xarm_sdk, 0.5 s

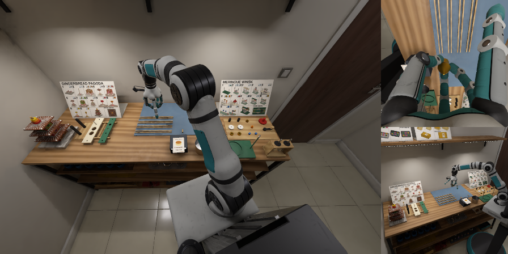R 671 160 1123, 2 5 -100, 23 -97 -5, 15, tips 0 -16 146, 100 -33 140, 9 12 146, -10 12 146, -89 -29 145. Base. Camera 14 162 1685, 58 -22 -78, -35 -94 0
arm.set_servo_cartesian([670.6, 159.8, 1122.9, -177.3, -2.0, 13.2])
arm.set_gripper_position(82)
arm.move_thumb(0.0, -16.1, 146.3)
arm.move_index(100.1, -32.8, 139.8)
arm.move_middle(8.9, 12.2, 146.4)
arm.move_ring(-9.5, 12.5, 146.3)
arm.move_little(-89.0, -29.0, 144.9)
base.move(0.0, 0.0, 0.0)

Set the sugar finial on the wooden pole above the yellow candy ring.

arm.set_servo_cartesian([665.3, 178.1, 1128.8, -176.8, -1.0, 11.2])
arm.set_gripper_position(1)
arm.move_thumb(0.0, -3.5, 139.4)
arm.move_index(100.1, -32.9, 139.9)
arm.move_middle(5.7, 2.4, 141.4)
arm.move_ring(-6.0, 2.9, 141.3)
arm.move_little(-89.1, -29.1, 144.8)
base.move(-0.1, -0.2, 0.0)
